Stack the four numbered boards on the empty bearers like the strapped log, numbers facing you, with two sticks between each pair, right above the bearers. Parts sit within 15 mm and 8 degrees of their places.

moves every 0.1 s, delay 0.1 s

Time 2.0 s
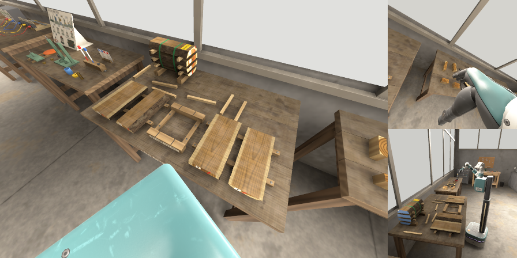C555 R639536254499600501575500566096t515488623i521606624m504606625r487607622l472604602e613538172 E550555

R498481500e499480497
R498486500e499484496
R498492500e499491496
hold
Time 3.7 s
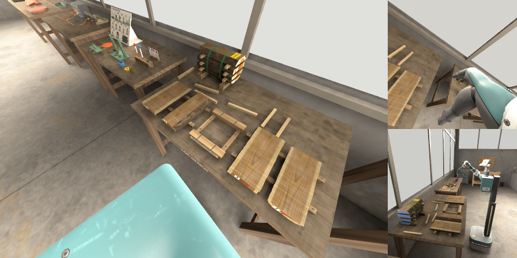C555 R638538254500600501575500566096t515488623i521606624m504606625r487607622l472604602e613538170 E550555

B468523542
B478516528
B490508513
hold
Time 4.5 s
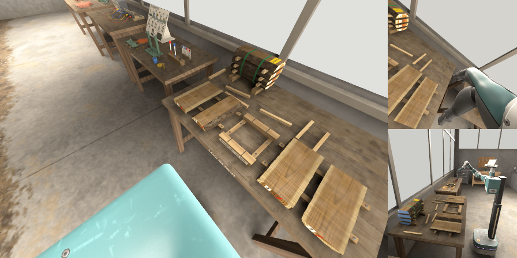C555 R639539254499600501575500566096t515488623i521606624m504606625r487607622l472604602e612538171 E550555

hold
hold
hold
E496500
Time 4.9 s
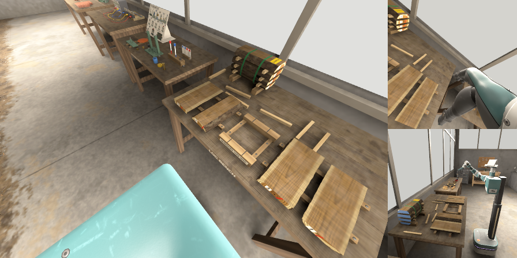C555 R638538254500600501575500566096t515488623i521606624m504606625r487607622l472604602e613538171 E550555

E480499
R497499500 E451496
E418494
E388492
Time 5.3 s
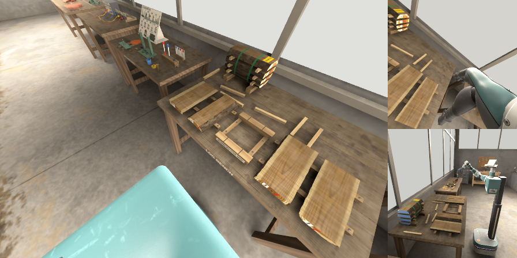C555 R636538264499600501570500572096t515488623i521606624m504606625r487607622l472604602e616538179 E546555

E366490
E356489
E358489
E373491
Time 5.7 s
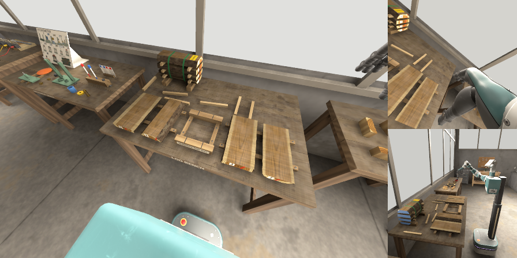C553 R600539324499600500524500597096t515488623i521606624m504606625r487607622l472604602e626539241 E515552

E399493
E433495
hold
hold
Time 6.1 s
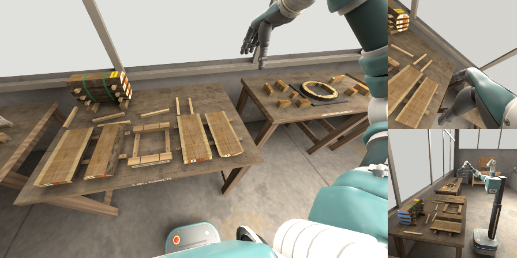C551 R544540356499600500476500597096t515488623i521606624m504606625r487607622l472604602e606540295 E488550

hold
hold
hold
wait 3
R497500499
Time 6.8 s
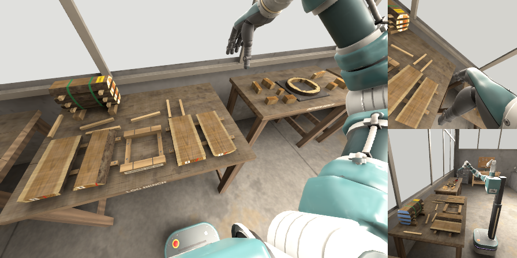C550 R537540358499600500471500596096t515488623i521606624m504606625r487607622l472604602e602540300 E485550

R495502500501499500500
R493505502501498500500
R491507502502497500500e498507503
R489509503502497500500e497511505
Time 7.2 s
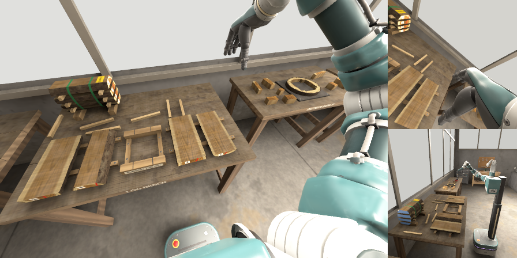C550 R535542359499600501469499595096t515488623i521606624m504606625r487607622l472604602e602540300 E485550

R486511504502497501500e496513506
R484513504503496501500e497514505
R482514504503495501500e496514505
R480516504503494502500e496516505
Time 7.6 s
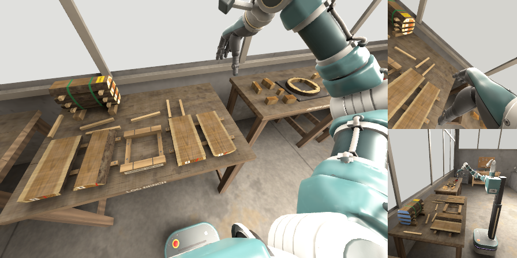C550 R529547362498600505464495593096t515488623i521606624m504606625r487607622l472604602e600545303 E485550

R479518503504494502500e495520506
R478519503504494503500
R476521502504494504500e493526505
R476522501505494504500e493531504
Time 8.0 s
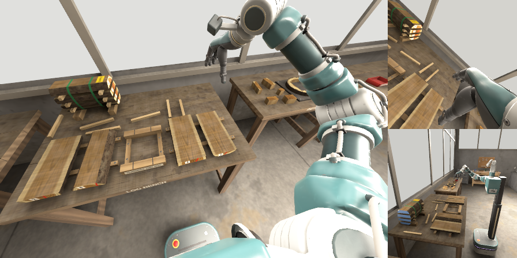C550 R520555364493599509456489589096t515488623i521606624m504606625r487607622l472604602e597552305 E485550

R476524501505493505500e493531502
R477523500505493506500e495530499
R478524498505494506500e493534498
R479523496505495507500e494536495
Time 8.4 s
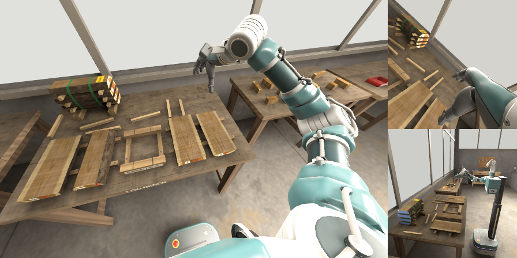C550 R510565365484598515449479583096t515488623i521606624m504606625r487607622l472604602e594565307 E485550

R481524495505496508500e495537491
R484523495505497508500e496538488
R487523494505497509500e495538485
R490522494505498509500e497538481
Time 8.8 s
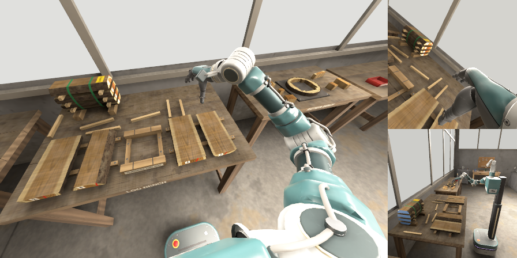C550 R502576363471594521448467578096t515488623i521606624m504606625r487607622l472604602e591581303 E485550

R494521493506500509500e498537477
R498520492506501508500e498536474
R502520492505502508500e499535471
R506520492505503507500e499533468
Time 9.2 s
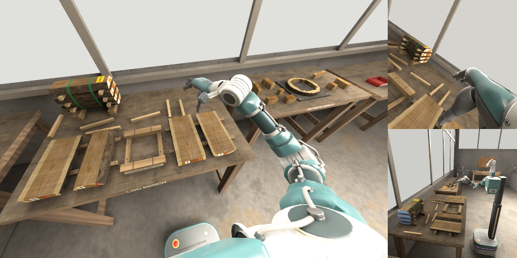C550 R500585361459587528453454575096t515488623i521606624m504606625r487607622l472604602e590598294 E485550

R510519492506504506500e500530465
R514518491506505506500e501527462
R517518490506506505500e502524460
R520518490505507503500e502520460
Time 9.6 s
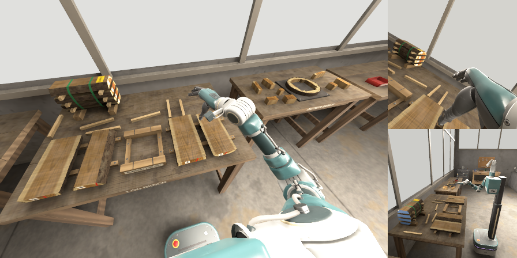C550 R506593359453580538463443574096t515488623i521606624m504606625r487607622l472604602e590611279 E485550

R522517489505507502500e502516459
R524515488505508501500e503513458
R525514487505508500500e503510459
R526514487505508499500
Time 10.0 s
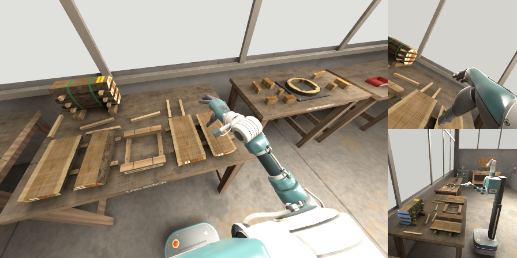C550 R516600355456575549474437573096t515488623i521606624m504606625r487607622l472604602e591619261 E485550

R526512487505507498500
R526511486504507497500
R525509486504507496500
R523508486503506496500
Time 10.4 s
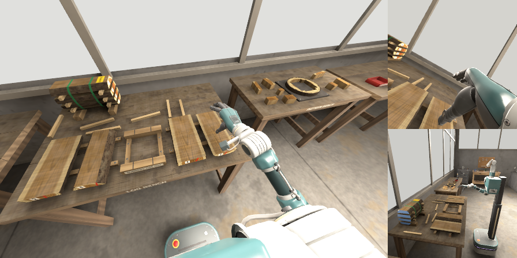C550 R529606351464572559480432571096t515488623i521606624m504606625r487607622l472604602e593621244 E485550

R521507486503505496500
R519506487503505495500
R517504488502504496500
R514503490502504496500
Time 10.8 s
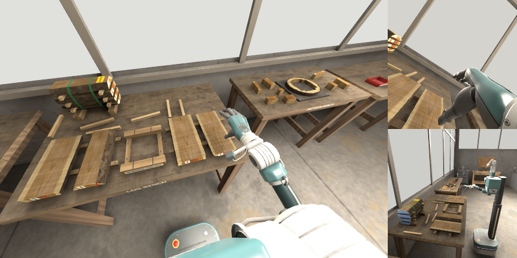C550 R539608346473571565481430569096t515488623i521606624m504606625r487607622l472604602e593620231 E485550

R512503492502503496500e504494484
R509502493501502497500
R506501494501501498500
R503500496501501499500
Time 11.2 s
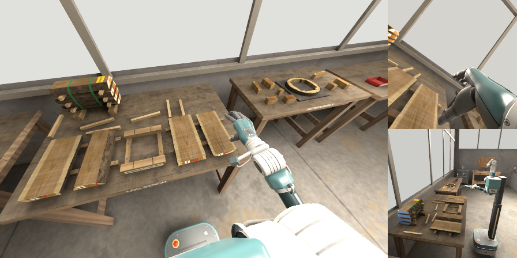C550 R544609343479571567480430568096t515488623i521606624m504606625r487607622l472604602e595618224 E485550

R501500498
hold
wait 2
Rr500499500
Ri501500500m501500500r500480501l501492504
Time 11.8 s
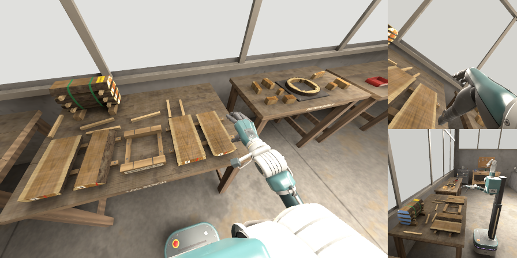C550 R545610342480571568481429568096t515488623i521606624m504606625r487607622l472604602e595618222 E485550

Ri502500500m502500500r501448487l503463506
Ri502500500r502439457l507440486
Rr502461448l506449460
Rr502488463l507477456
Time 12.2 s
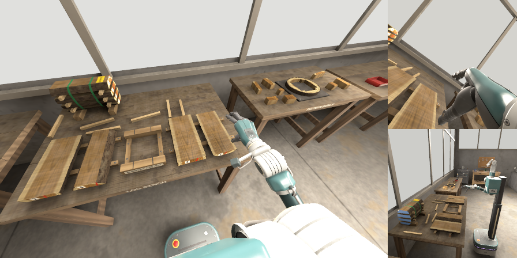C550 R545610342480571568481429568096t515488623i523605624m506606625r489544592l475549598e595618222 E485550

Rr501499489l501496476
Rr500500498l500500492
R499500499t500502501i500494501m500497500r500500497l500501495
R499503496502501500500t500505501i500492501m500495500
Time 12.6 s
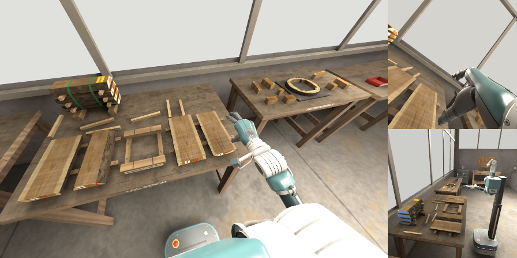C550 R545610342480571568481429568096t515488623i523605624m506606625r490540569l479539563e595618222 E485550

R500507492504501501500t500504501m500495500
R500512485508501502500t500506501i501497500m500495500
R501518479511501503500t500502500i501500500m501500500
R501523474513500504500t500509502i500496501m500497501r500501499l500500499
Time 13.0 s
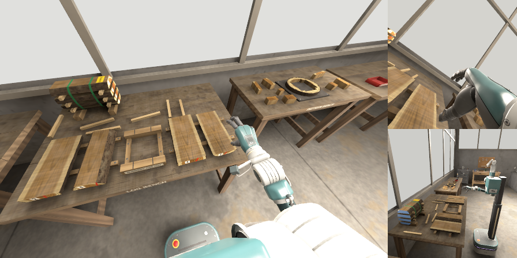C550 R546613338480564574483423562089t515494624i524597625m506600625r490540566l479539560e590618214 E485550

R502527471515499504500t500502500i499500500m500498500r500501500l500499500
R503529471517499504500t500505501i500498500m500497500
R502529474517498505500t500510501i500495501m500495500r500500498l500500498
R501529480517497505500t500498499i500501500m500499500r500499500l500501500
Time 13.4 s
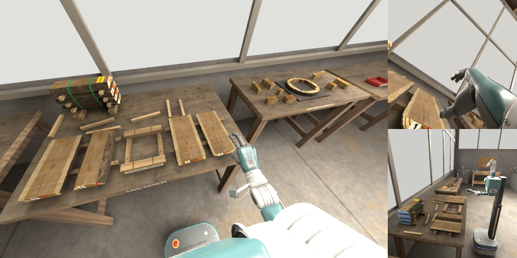C550 R548625326476544586488410542081t515500625i524595626m506597626r490541566l479539560e581615197 E485550

R500529487517497504500r500500501l500500501
R499525494515498504500i500504499
R499520499512499504500
R498515501508499502500t500499500
